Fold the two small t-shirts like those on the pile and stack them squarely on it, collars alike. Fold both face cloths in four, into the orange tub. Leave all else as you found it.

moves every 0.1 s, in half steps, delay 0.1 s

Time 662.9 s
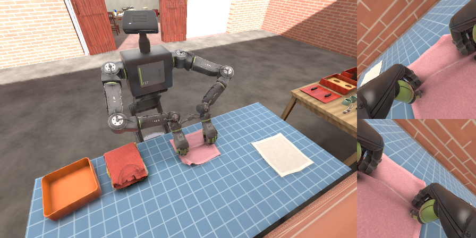C543 R508704398500600499544499410011t514532625i521558626m504557625r488555622l472559609e423646397 L545702414500600499456501590009t515466625i521440625m504443625r487446622l472441609e576629496

Rt501506500i500494500m500495500r500494499l500495500 Lt500495500i500504500m500505500r500506499l500505500
Rt501507500i500494500m500495500r500495499l500495500 Lt500495500i500505500m500505500l500505500
Rt501508500i500493499m500495500l500495500 Lt501494500i500505500m500506500l500506500
Rt501504499m500494500l500495500 Lt501495500i500506500m500507499
Rt501513496i499493497m500496498 Lt501497499i500507499m500502499
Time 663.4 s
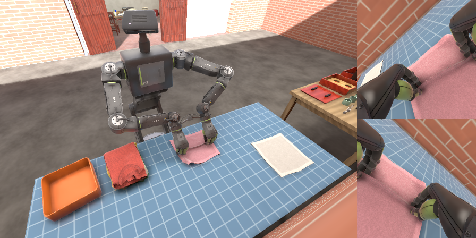C543 R508703398500600499544499410002t514535626i522552626m504552626r488547621l472551609e423646397 L545702414500600499456501590002t514463626i521444626m504448627r487453621l472449609e576629496

R496510503t502525491i498487495m501493496 Li500508498m500501498
R496508503t504536485i498481492m501491495 Lt501488497i499506498m500505498
Rt505537483i498480491m501490495 Lt502475491i499511495m501509496
Lt504465485i498516493m501511495
Ri499480491 Lt505462482i498518492m501512494
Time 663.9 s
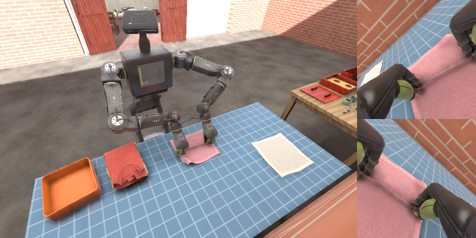C543 R508703398500600500544499410000t515537626i521551626m504551626r488547621l472549609e423646397 L545702414500600499456501590000t514463626i521447626m504448627r487453621l472451609e577629496

hold
R498510502
hold
L498508502
R498508502
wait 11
R498498500 L500498502
R498484500502498500500 L500486502502498502500
R498474498 L500474500
R498468498 L500468500
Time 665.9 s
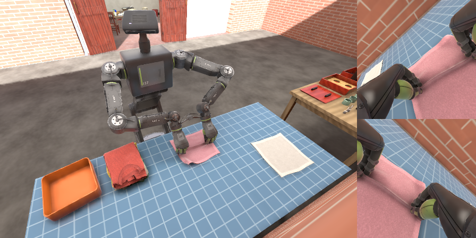C543 R508701398500600500545500411000t515537626i521550626m504550626r488547621l472549609e423645397 L546700414500600500455500589000t515462626i522447626m503449626r487453621l472451609e577627497

R500466498 L502466498
R499466496 L501464496
R499464492 L501462494
R496462488 L498462490
R495460485498500498500e494474487 L498462486500500498500
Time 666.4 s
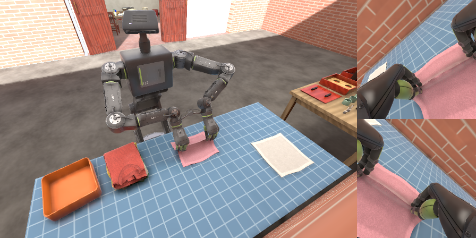C543 R508692396500600500545500411000t515537626i521550626m504550626r488547621l472549609e423641395 L546690413499600500455500589000t515461626i522447626m503449626r487453621l472451609e578623497

R495462481496500499500 L497460480498500498500
R494462477496500499500 L496460476496500499500e497480482
R494464475496500499500 L496462474495500497500
R493468473495500497500 L495468472495500497500
R495470472495500497500 L497472472496500499500
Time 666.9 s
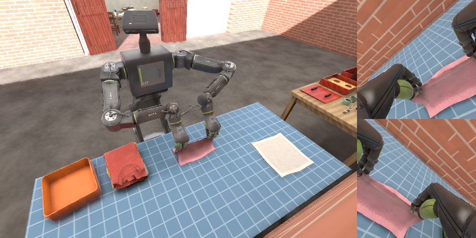C543 R507681390502600497545496411000t515537626i521550626m504551626r488547621l472549609e420635392 L545679407501600497455503589000t515461626i522447626m503449626r487453621l472451609e577619492

R495474472495500497500 L499474472495500497500
R497478470496500499500 L499476470495500497500
R499480468493500497500 L499478468493500497500
R499480468493500497500 L501482467493500497500
R498482466493500497500 L501484467493500497500
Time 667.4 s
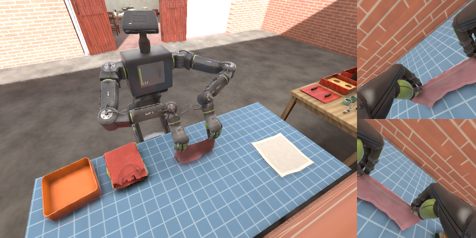C543 R507675381504600492545491411000t515537626i521550626m504551626r488547621l472549609e418631390 L545673398503600492455508589000t515461626i522447626m503449626r487453621l472451609e575617487

R498486466493500497500 L501484467493500497500
R501490467493500497500 L501486467493500497500e493492481
R501490467493500497500 L503490469493500497500
R501492469493500497500e497488496 L501494471495500497500
R500494474495500497500 L502496473495500497500
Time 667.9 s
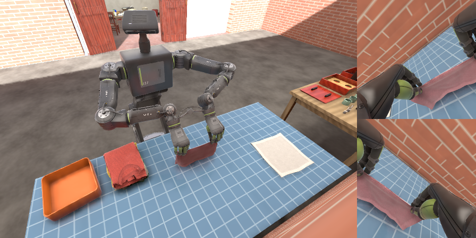C543 R508671372507599487545485412000t515537626i521550626m504551626r488547621l472549609e417629389 L546669389506599487455514588000t515461626i522447626m503449626r487453621l472451609e573616481

R498496486 L501496484
R497500496 L499500496498500498500
hold
hold
hold
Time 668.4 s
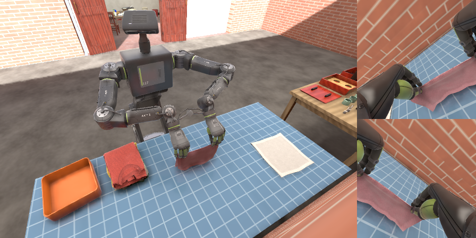C543 R508670369508599485544483412000t515537626i521550626m504551626r488547621l472549609e416629389 L546668385507599485456517588000t515461626i522447626m503449626r487453621l472451609e572617480

hold
hold
hold
hold
hold
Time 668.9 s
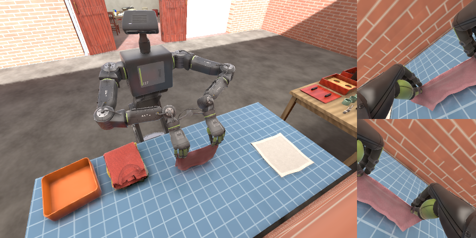C543 R508670369508599485544483412000t515537626i521550626m504551626r488547621l472549609e416629389 L546669385507599485456517588000t515461626i522447626m503449626r487453621l472451609e572617480

hold
hold
hold
hold
hold
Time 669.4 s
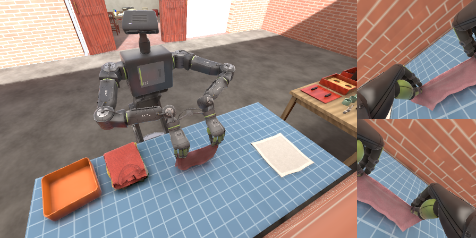C543 R508670369508599485544483412000t515537626i521550626m504551626r488547621l472549609e416629389 L546669385507599485456517588000t515461626i522447626m503449626r487453621l472451609e572617480

hold
hold
hold
R497510507496500499500 L497510507498500498500
R494520511494502499500 L492518513495500497500
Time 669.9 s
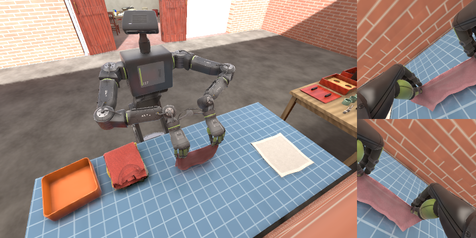C543 R508670369508599485544483412000t515537626i521550626m504551626r488547621l472549609e416629389 L546669385507599485456517588000t515461626i522447626m503449626r487453621l472451609e572617480

R492524515491502497500 L490522516493500495500
R493522517491500495500 L490522516491500495500
R491522520491500497500 L489522520491502495500
R489518522491500497500 L488518522491502495500
R490514524489500494500 L486514525489500496500i497519491
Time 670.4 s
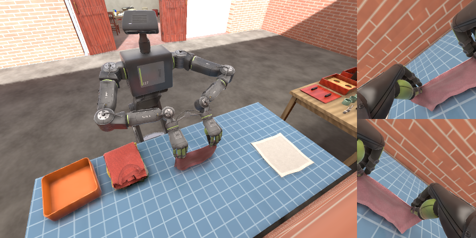C543 R506676373511597477543475413000t515537626i521550626m504551626r488547621l472549609e414634390 L544674389511597478457525587000t515461625i522447626m503449627r487453621l472451609e573622484

R486514527489500494500 L484512525489500496500e504512513
R485512529489500494500 L483512529489500494500e504510513
R485512531489500494500 L483510531489500494500
R485514531487500494500 L483514531487500494500
R485516531487500494500e497514505 L485516531487500494500
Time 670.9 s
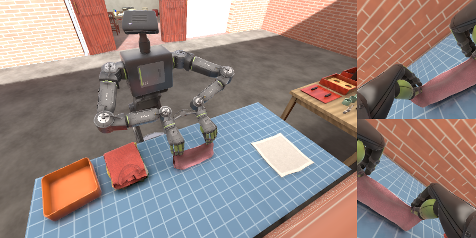C543 R503679380517593467541463417000t515537626i521550626m504551626r488547621l472549609e411639392 L540677396516593468458536583000t515460625i522446626m503449627r487453621l472451609e574627488

R483520533487500494500 L483518533487500494500
R483520531487500494500 L483520533487500494500
R483524533487500494500 L483522533487500494500
R485524533487500494500 L483524531487500492500
R485526531487500494500 L483526531489502494500
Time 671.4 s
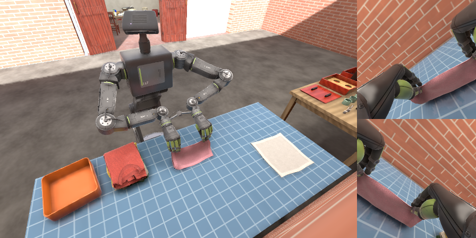C543 R499685388522587456539451422000t515538625i521551626m504551626r488547621l472549609e410646394 L537682404522587456461549578000t515460625i522446626m503449627r487453621l472451609e574635492

R485526529487500494500 L483526531489502494500e496522511
R485528529489500496500 L485526529489500494500e493522505
R487528529489500496500 L484526527489500496500t504466483
R488526526491500495500 L486526527491500495500
R488524524491500495500e504518512 L488524524491500495500
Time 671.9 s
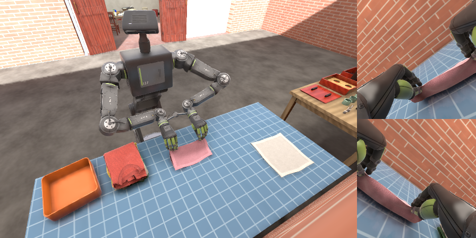C543 R495691395526581447536441428000t515538625i521551626m504551627r488547621l472549609e410652398 L533689412526581448464559573000t515460625i522446626m503449627r487453621l472451609e572641495

R488524522491500495500e506516511 L488524522491500497500
R489524520493500497500 L489524522493500497500
R489524520493500497500 L489522520493500497500
R489522518493500497500 L491522520493500497500
R491522518495500497500 L491520518495500497500
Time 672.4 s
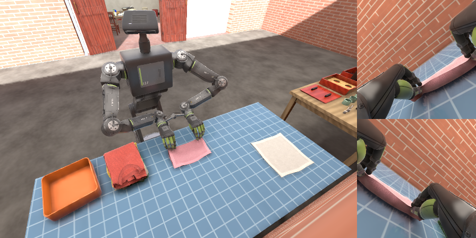C543 R493697401529576442534435432000t515538625i521551626m504551627r488547621l472549609e411657401 L530695417529576442466565568000t515460625i522446626m503449627r487453621l472451609e570647497

R492518515496500499500 L490518516495500497500
R495512509
L498506502
L500502500
hold
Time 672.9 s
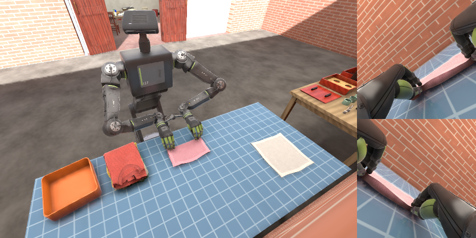C543 R491700403529574440534433434000t515538625i521551626m504551627r488547621l472549609e411659403 L529698419530574440467567566000t515460625i522446626m503449627r487453621l472451609e569650498

Ri498481491l500501500
R498500502t503525489i499489495m500496496r499505501l499505501 Lt502477490i498512495m501505496r500495501l499496501
Rt501505496i500506500m500507498r500510501l499513501 Lt501497496i499498498m500492499r499486501l499490501
R498500502500500498500t500489499i500513500m500512499r499522502l500519501 L498500502t500513499i499492498m501488499r499483500l500484500
R498500502t501486500i500515500m500512499r500517501l500515500 Lt500516500i499487499m501488499r501489500l500482500
R496500503t500485501i500513499m500512500r500509499l501505499 Lt500516501i499487500m501488499r501491500l501490499
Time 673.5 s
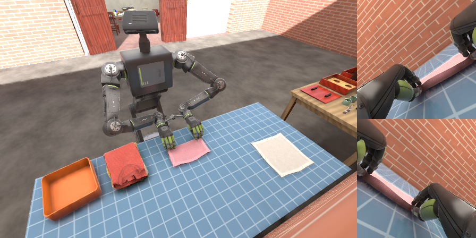C543 R491700403530574440533433434010t515535624i521560626m504560625r487563623l472564610e411659403 L529698420530574440467567566009t515465623i521441625m504440626r486439622l472438610e569649498

Rt500494500i500506499m500506500r500502498l501503499 L498500502t500506501i499494501m500494500l501495499
R498500502t500499500i500501500 L496500503t500501500m500498500
R499500504502502500500t500501500i500499500m500499500r500501500 L497500505i500502500
R494498511 L494500511t500499500e502496498
R491496518502500500500 L491498518502500502500
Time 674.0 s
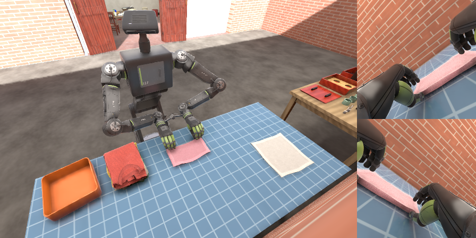C543 R491700404530574440532433433027t515526624i521568625m504568625r487568621l473570609e411660403 L528698420530574440467567567027t515474624i521432625m504432625r487432622l473430609e569649498

R488496522e489514510 L489494520
R488496522502500502500e486520512 L489494522502500502500
R491492518505500503500e486514511 L491490518504500501500
R494484513505500503500e489508506 L492484513506500501500
R494482511507500503500e489506506 L493482509507500503500
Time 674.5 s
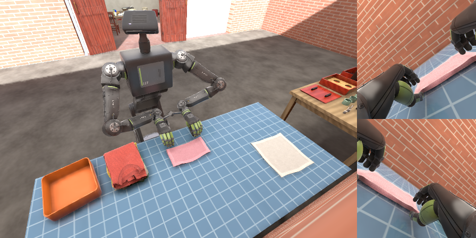C543 R488697409529577442534436431026t515526624i521567625m504567625r487568622l473570609e408663406 L526695426529577442466564569026t515474625i521433625m504432625r487432622l473430609e570648499

R493482509e490506504 L493482509507500503500
R497488507502500502500e494504503 L497488507
hold
hold
L498502500
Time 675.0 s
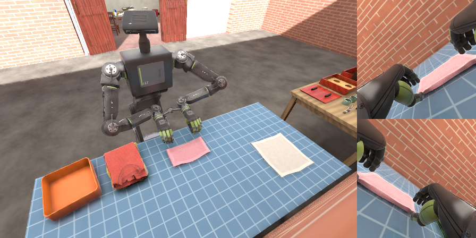C543 R487694411527579445535438429026t515526624i521567625m504567625r487568622l473570609e407664407 L525692427527579445465561571026t515474625i521433625m504432625r487432622l473430609e570647500

R498502500
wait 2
L500502500
hold
L500502500
L498502500
hold
R499496494504496501500t500495500i500505500m500505500r500505500l500505500 L502496500502504502500t500505500i500495500m500495500r500495500l500495500
R495484483511492504500 L510488498509510505500
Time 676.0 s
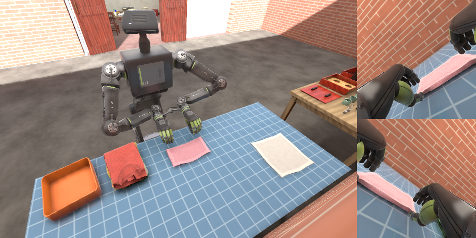C543 R487694410528579446536439429028t515525624i521569625m504568625r487569622l473571609e406663406 L525692427527580445465561572028t515475625i521432625m504431625r487431622l473429609e571646500

R494474475513488508500 L516482499513514506500
R493472471516486510500 L516480499513516506500
R493472471516484510500 L516480499515518506500
R495472468516482510500e462444468 L516480499515520506500
R499474468516482510500 L516480499515520506500
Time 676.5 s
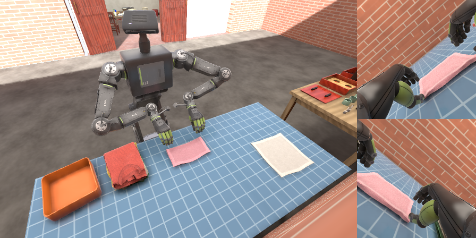C543 R486687403527588461550453427036t515521624i521572625m504572625r487573622l473574609e396651398 L529687427514587453475549584036t515479625i521428625m504427625r487427622l473425609e578633509

R501478469514480510500 L514482498517522503500
R505484471514478510500 L510484496517524503500
R512490472512476510500 L507488495515524504500
R515494471510474509500 L505492495514526502500
R517494469510472509500 L505494493514528500500
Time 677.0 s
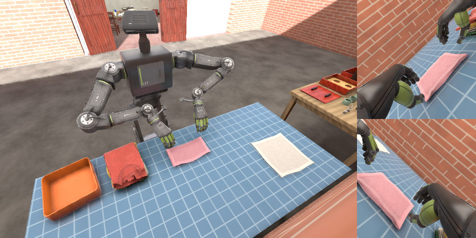C543 R489683396524594478569467436036t515521624i521572625m504572625r487573622l473574609e389638393 L531683426502594465494535594036t515479625i521428625m504427625r487427622l473425609e580621517

R519494466510472509500e491448485 L503496493514528500500e504462499
R521494466510470509500 L499496494514530498500
R521496466508468509500 L497496492513532496500
R523496466508466509500 L497496492512532496500
R523496468507466507500e509474492 L497496492512532496500e499458472
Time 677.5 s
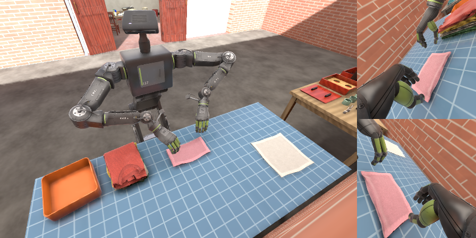C543 R494682387519598492588479457036t515521624i521572625m504572625r487573622l473574609e389625389 L531682424496597477522523595036t515479625i521428625m504427625r487427622l473425609e581610514

R521496470507466507500e528440487 L497498492511532494500e496456466
R520500474505466507500e544418485 L492498491509532494500e493454459
R520496474503468508500e545436490 L492498491509530494500e488446449
R517496481503470508500e536474496 L493498493507528493500e483436446
R514498488503474506500 L493500493505524493500e479438447
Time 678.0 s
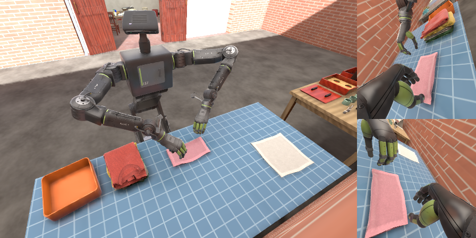C543 R500681379513599501598487484036t515521624i521572625m504572625r487573622l473574609e398611386 L530681422497599487549513586036t515479625i521428625m504427625r487427622l473425609e578596502

R509500494503478504500 L493500495503520495500e481454459
R510500496503478506500 L495500493503520495500e487478470
R512502500503474506500 L488502490503524493500e499512484
R517504503503470506500 L481506485503528493500e506546485
R524512510501470508500 L473512482503530493500e505552479
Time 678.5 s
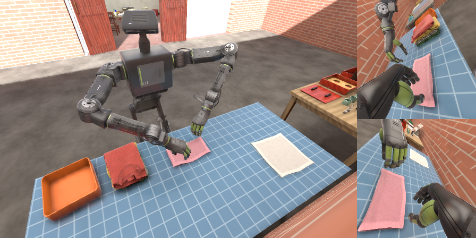C543 R503681378507599507599492507036t515521624i521572625m504572625r487573622l473574609e405617387 L527682419500600491567507574036t515479625i521428625m504427625r487427622l473425609e576595494

R535516516501472506500 L466516479503530493500e499548468
R540522522501474506500 L462520476501528494500e493542461
R544526523501474506500 L459520474499524496500e486530454
R547528527501476506500 L459520472499524496500
R545528527501478504500 L459522472499524494500
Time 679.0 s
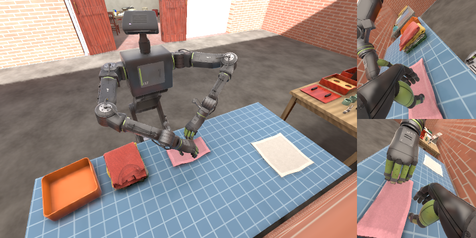C543 R515687384499600509595498532036t515521624i521572625m504572625r487573622l473574609e423624390 L517686412503600492584502554036t515479625i521428625m504427625r487427622l473425609e574605483

R542526523501478504500 L460522476499520496500
R536522520501482504500 L464518480497516496500
R520514513 L480508489498510498500
R505504505500498500500
L498500502
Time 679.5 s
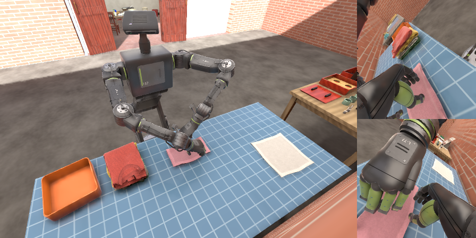C543 R522692388496599510590500543036t515521624i521572625m504572625r487573622l473574609e435628395 L511690407504599490590500543036t515479625i521428625m504427625r487427622l473425609e570609475

hold
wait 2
R496504501 L498504502
R496508503 L500508502
R497512505 L500512502
R497512505 L500512500
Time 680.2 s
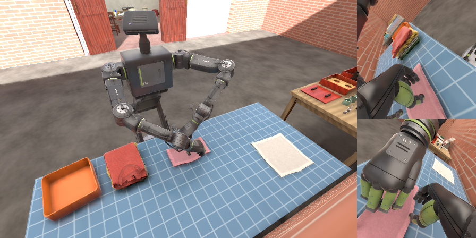C543 R522693388496599510590500543036t515521624i521572625m504572625r487573622l473574609e435629395 L511691407504599490590500543036t515479625i521428625m504427625r487427622l473425609e570610475

R496512503 L500512500
R496512503 L500512502
R497512505 L500512502
R497510505 L500512502
R494510503e500498500 L498512502
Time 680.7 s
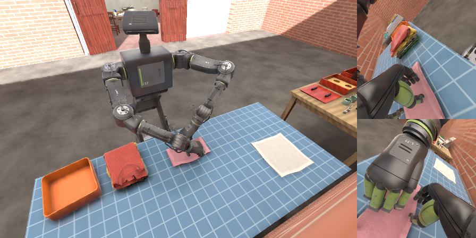C543 R521696389496599510590500543036t515521624i521572625m504572625r487573622l473574609e434631395 L511694407504599490590500543036t515479625i521428625m504427625r487427622l473425609e570612475

R494512503 L498512502
R496512503 L500512502
R497514505 L500512502
R499512504 L500510502
R497510505 L498510502
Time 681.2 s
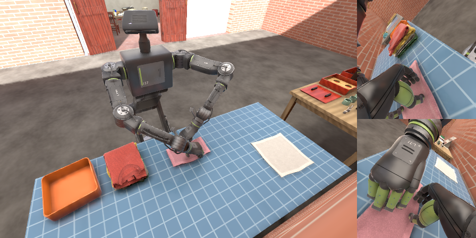C543 R520699389496599510590500543036t515521624i521572625m504572625r487573622l473574609e434632395 L512697408504599490590500543036t515479625i521428625m504427625r487427622l473425609e570614474

R496510503 L500512502
R496510503 L500512500
R498508502
L498502502
hold
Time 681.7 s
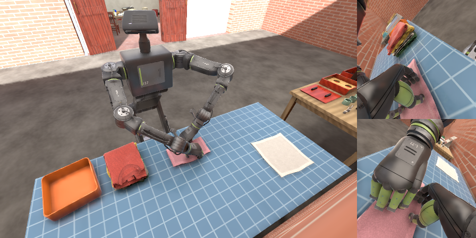C543 R520701389496599510590500543036t515521624i521572625m504572625r487573622l473574609e434633396 L512699407504599490590500543036t515479625i521428625m504427625r487427622l473425609e569615474

hold
L498502500
R498506502 L498506500
R498512502498500500500 L498512500
R498514502 L498516500502500498500
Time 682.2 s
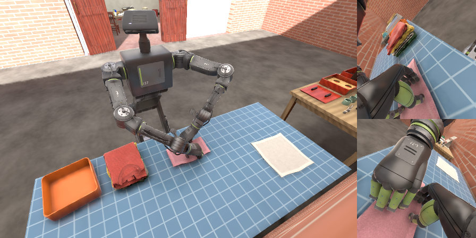C543 R520702390496599509590500543036t515521624i521572625m504572625r487573622l473574609e434634396 L512700407504599490590500543036t515479625i521428625m504427625r487427622l473425609e569616474

R498514502 L498516500
R498512502 L498514502
Rm500501501 L501510504
R498510502500500502500t500501500 L501508504t500499500
hold
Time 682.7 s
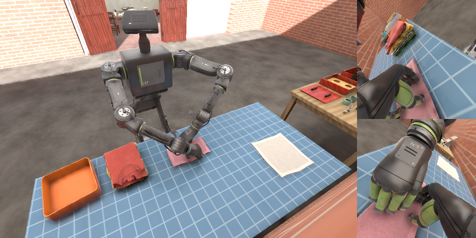C543 R520703390496599509590500543036t515520624i521572625m504571625r487573622l473574609e435634397 L511701407505599491590500544036t515479625i521428625m504428625r487427622l473425609e569616473

R496508503i500501501m500502501 Li501499501
Lt500499500m499499501
R498508500
Rt501502500m500502501
Lt500498499
